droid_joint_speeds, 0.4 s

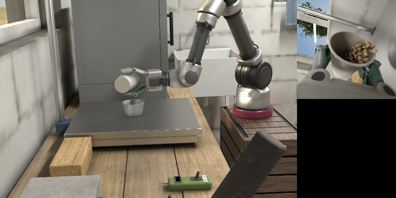R joints -37 24 132 30 -68 79, 834 135 182, 99 16 0, 0 2 -100, 74. Camera 744 1703 528, 0 -97 -26, -100 1 -4

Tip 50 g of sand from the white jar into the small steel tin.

[-0.05, 0.03, -0.08, 0.07, 0.03, -0.05, 0.38]
